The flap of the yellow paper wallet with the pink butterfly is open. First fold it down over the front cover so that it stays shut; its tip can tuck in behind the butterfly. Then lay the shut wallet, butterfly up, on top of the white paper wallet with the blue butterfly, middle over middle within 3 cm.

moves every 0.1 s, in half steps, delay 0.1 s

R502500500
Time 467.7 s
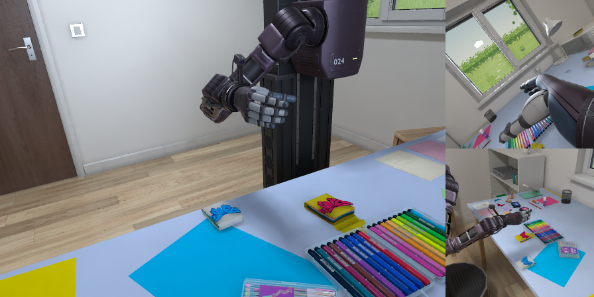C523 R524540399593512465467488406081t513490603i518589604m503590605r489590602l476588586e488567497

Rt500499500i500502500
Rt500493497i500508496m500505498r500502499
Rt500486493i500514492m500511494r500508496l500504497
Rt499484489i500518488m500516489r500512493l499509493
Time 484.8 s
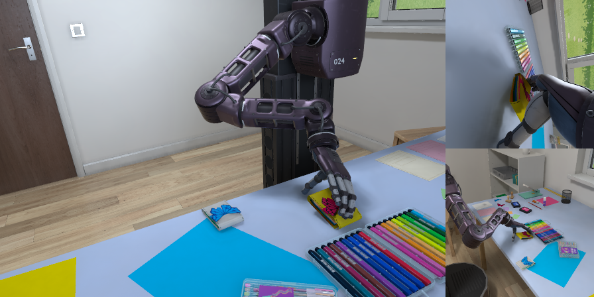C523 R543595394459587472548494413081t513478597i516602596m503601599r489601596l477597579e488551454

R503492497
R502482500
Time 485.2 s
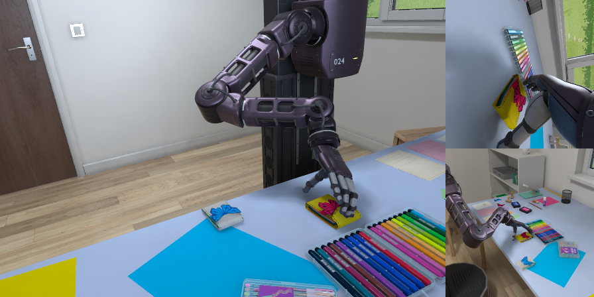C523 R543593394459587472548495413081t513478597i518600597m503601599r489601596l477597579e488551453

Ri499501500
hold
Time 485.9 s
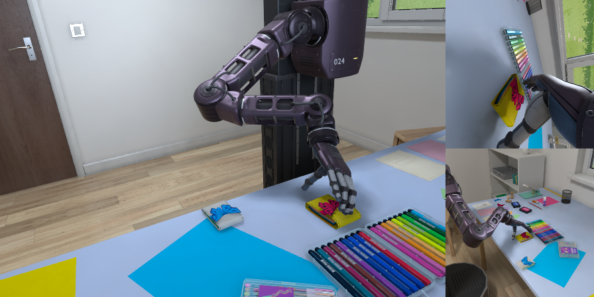C523 R542592395459587472548495412081t513478597i517601597m503601599r489601596l477597579e487550453

R500512500
R502512500
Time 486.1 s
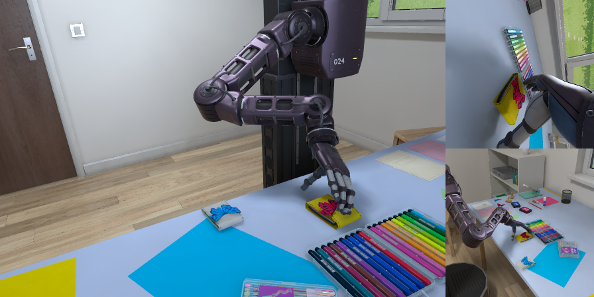C523 R542593395459587472547495412081t513478597i517601597m503601599r489601596l477597579e487550454

R502508500
R502504499
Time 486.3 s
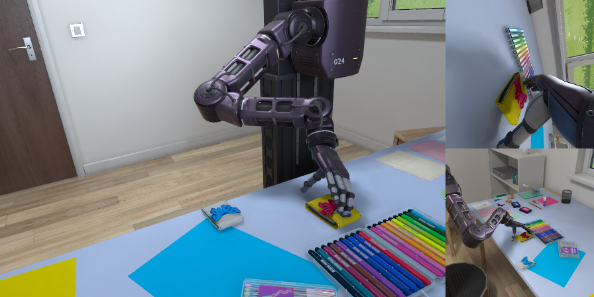C523 R542594395459587472547495412081t513478597i517601597m503601599r489601596l477597579e487551454

R505504497i501499500
R505502495
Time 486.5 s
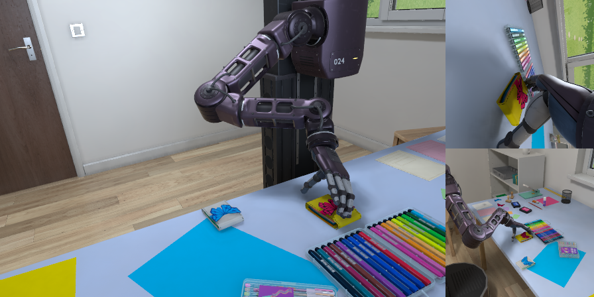C523 R542595395459587472547495412081t513478597i517601597m503601599r489601596l477597579e487551454

R505502495
R505500495
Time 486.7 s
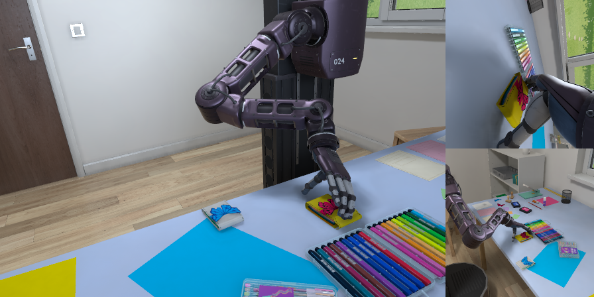C523 R542595394459587472547495412081t513478597i518600597m503601599r489601596l477597579e488552454

R506502493
R506500493
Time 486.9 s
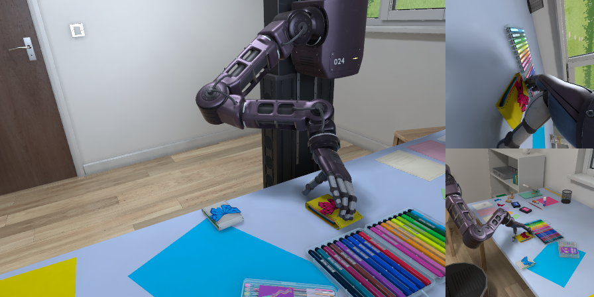C523 R543595394459587472547495412081t513478597i518600597m503601599r489601596l477597579e488552454

R503490497
R502482500
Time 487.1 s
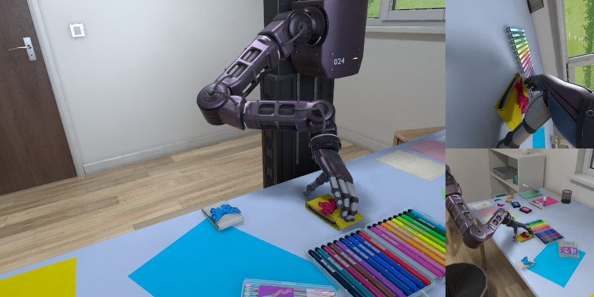C523 R543595393458587472547495412081t513478597i518600597m503601599r489601596l477597579e489552453

R500482502
R501488502
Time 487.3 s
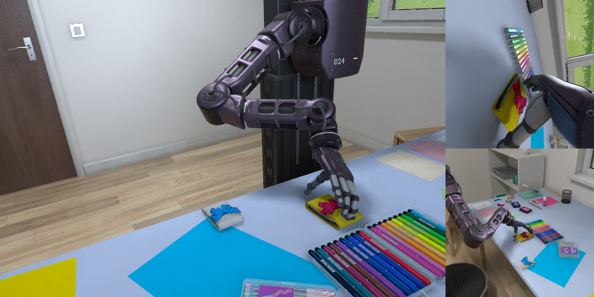C523 R543594393458587472547495412081t513478597i518600597m503601599r489601596l477597579e489552453

hold
hold
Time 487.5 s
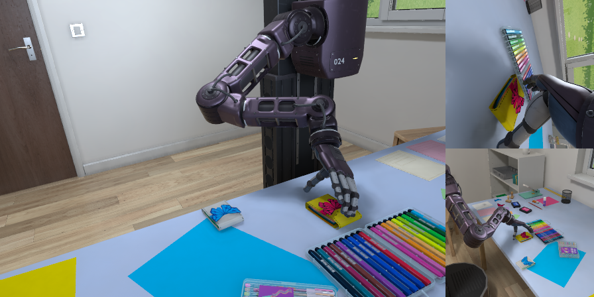C523 R543592393459587472547495412081t513478597i518600597m503601599r489601596l477597579e488551453

R500498500
hold
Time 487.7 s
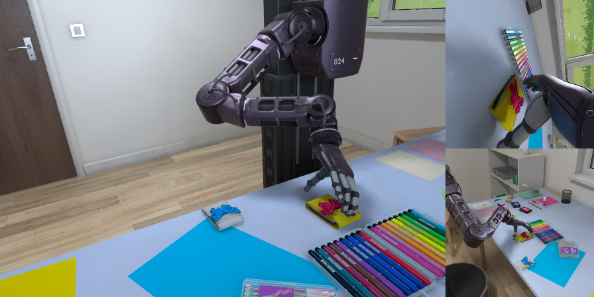C523 R543592393459587472547495412081t513478597i518600597m503601599r489601596l477597579e488551453

hold
R502500500
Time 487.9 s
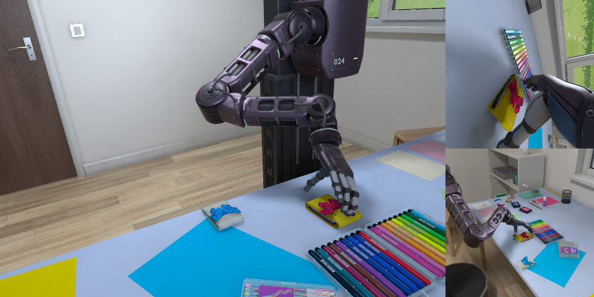C523 R543592393459587472547495412081t513478597i518600597m503601599r489601596l477597579e488551453

hold
R502496500498500500500t500508505i500490507m500487507r500487507l500490508
R504490501494500499500t500512507
R504488501493498496500i500487506m500487504r500488505l500491506
